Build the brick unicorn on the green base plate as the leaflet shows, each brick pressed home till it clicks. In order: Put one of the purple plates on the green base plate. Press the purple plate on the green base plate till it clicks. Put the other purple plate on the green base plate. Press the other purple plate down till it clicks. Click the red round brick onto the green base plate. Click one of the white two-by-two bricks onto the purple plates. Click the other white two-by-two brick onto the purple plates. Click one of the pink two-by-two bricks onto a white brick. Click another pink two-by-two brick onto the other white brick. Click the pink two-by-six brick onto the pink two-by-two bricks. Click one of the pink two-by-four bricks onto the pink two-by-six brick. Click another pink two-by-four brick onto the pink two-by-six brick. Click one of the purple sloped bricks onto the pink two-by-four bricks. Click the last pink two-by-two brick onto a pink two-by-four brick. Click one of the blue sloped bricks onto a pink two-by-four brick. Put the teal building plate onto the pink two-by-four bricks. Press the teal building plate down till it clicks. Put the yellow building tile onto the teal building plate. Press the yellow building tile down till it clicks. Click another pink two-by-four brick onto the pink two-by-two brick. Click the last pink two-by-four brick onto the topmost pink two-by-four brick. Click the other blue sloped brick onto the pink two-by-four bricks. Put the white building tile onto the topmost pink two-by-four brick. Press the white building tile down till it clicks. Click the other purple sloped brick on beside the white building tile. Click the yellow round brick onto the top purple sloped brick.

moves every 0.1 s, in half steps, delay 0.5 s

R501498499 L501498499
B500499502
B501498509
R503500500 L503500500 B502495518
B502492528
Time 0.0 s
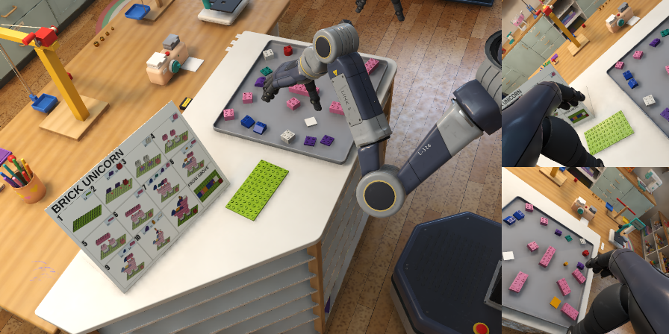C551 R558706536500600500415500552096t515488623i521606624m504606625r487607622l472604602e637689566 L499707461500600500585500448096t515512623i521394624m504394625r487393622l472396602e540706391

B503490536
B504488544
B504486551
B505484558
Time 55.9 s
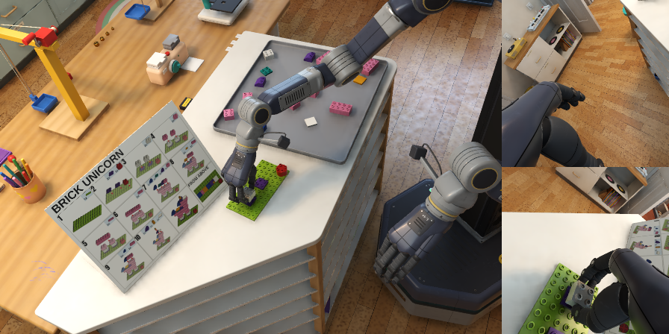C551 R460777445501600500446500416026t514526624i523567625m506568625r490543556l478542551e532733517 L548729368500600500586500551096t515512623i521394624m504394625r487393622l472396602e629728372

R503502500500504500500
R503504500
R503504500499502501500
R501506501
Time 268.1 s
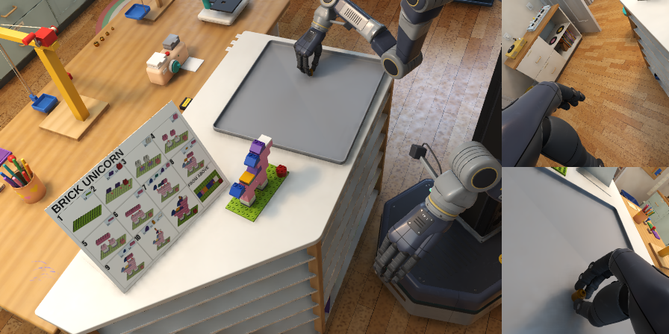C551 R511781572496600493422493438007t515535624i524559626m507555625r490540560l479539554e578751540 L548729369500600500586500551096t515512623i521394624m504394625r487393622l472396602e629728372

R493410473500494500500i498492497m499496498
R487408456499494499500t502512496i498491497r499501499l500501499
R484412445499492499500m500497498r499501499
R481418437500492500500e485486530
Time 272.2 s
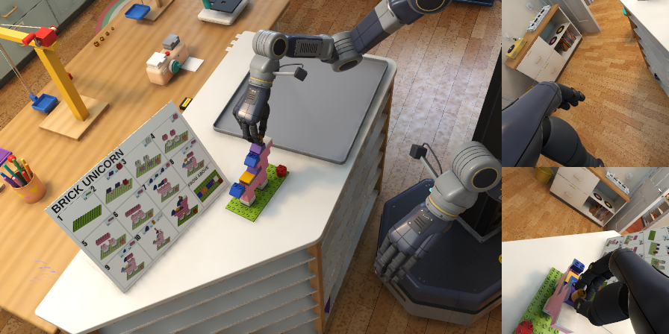C551 R473740463499600491446491416005t514535624i524559626m506553624r490543556l478542551e534734533 L548729369500600500586500551096t515512623i521394624m504394625r487393622l472396602e629728372

hold
Rt503514495i498488495m500498499
R501502501t503522492i497484494m499494498r500500501
Rt504525490i496483493m499493497
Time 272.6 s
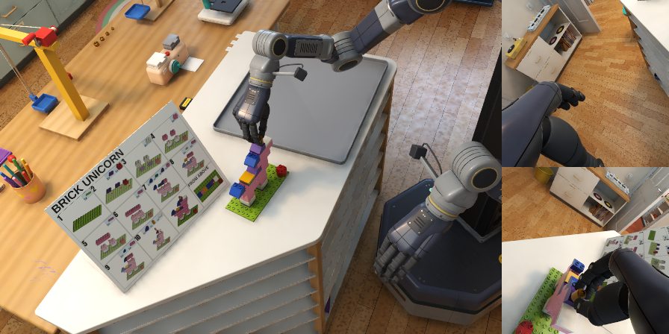C551 R473740463499600491446492416006t515535624i524559626m506554625r490543556l478542551e534734533 L548729369500600500586500551096t515512623i521394624m504394625r487393622l472396602e629728372

R501502499i496482493m499493497
R503502497r500500499
R504500499
R504500501
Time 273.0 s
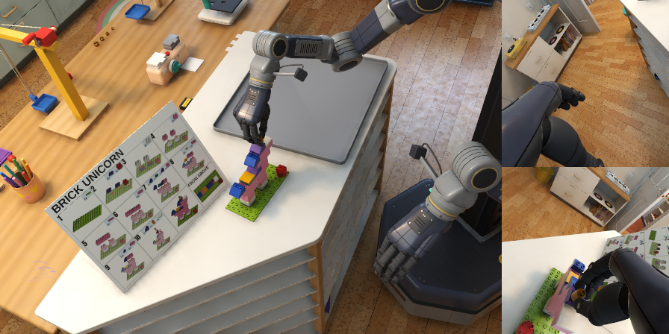C551 R473740463499600491446492416005t515536624i524559626m506554625r490543556l478542551e534734533 L548729369500600500586500551096t515512623i521394624m504394625r487393622l472396602e629728372

Ri495481491m500497498
R503500503
R501500504
hold
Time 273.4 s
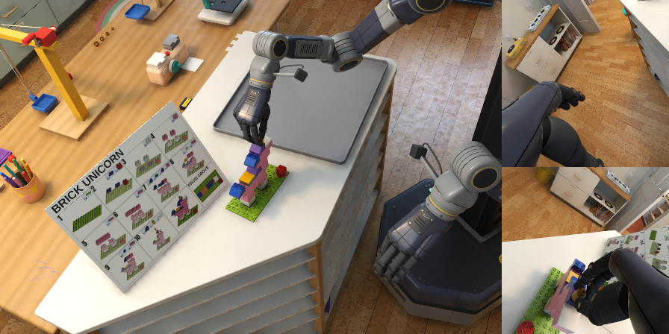C551 R474741462499600491446492416003t514537624i525559626m505551624r490543556l478542551e534734533 L548729369500600500586500551096t515512623i521394624m504394625r487393622l472396602e629728372

R499500501
hold
R501500501
R503504500
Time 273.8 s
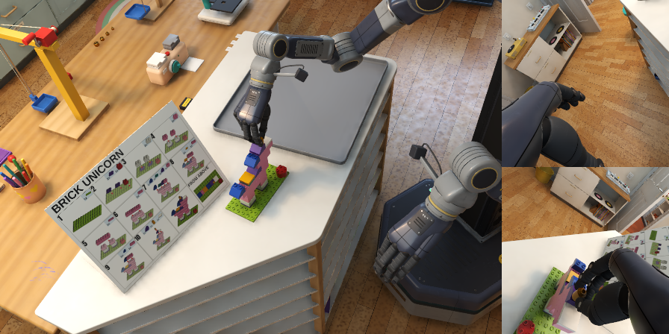C551 R474741463499600491446492416002t514538624i525559626m505551624r490543556l478542551e535734533 L548729369500600500586500551096t515512623i521394624m504394625r487393622l472396602e629728372

R503508500t506523491i496479491m501497499
R501510501
R501512501
hold
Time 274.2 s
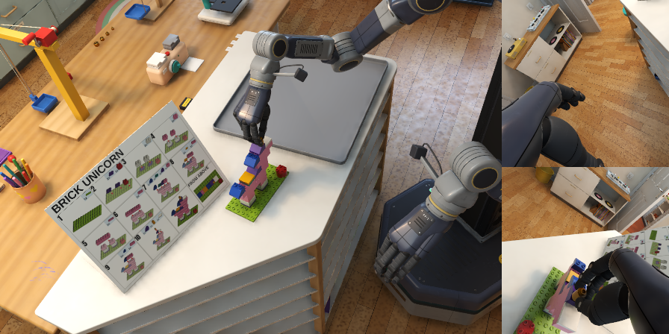C551 R474741463499600491446492416002t514538624i524559626m505551624r490543556l478542551e534734533 L548729369500600500586500551096t515512623i521394624m504394625r487393622l472396602e629728372

R501510499t509520491i490481491m499493495
hold
hold
R503504500t508516494i490485494m499496498
